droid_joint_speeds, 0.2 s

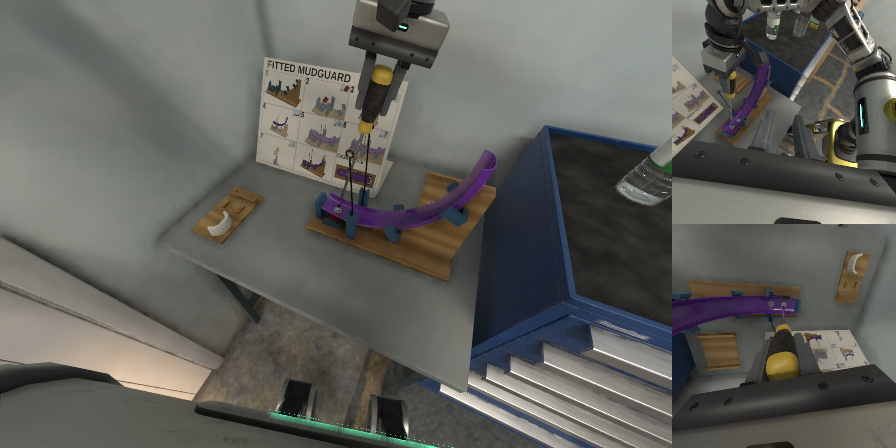R joints 114 10 -100 68 -62 82 55, 509 16 1087, 6 20 -98, -3 98 20, 29. L joints -14 122 45 107 -13 69 -46, 343 144 1260, 5 -78 -63, -99 -11 6, 25. Torso joints 396. Base. Head 9 51. Camera 115 12 1264, 62 10 -78, 16 -99 0

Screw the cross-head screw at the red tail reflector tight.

[-0.13, 0.00, 0.20, -0.02, -0.17, 0.12, -2.09, 0.82, 0.00, 0.00, 0.00, 0.00, 0.00, 0.00, 0.00, 0.77, 0.001, 0.000, 0.000, 0.00, 0.00, 0.00]
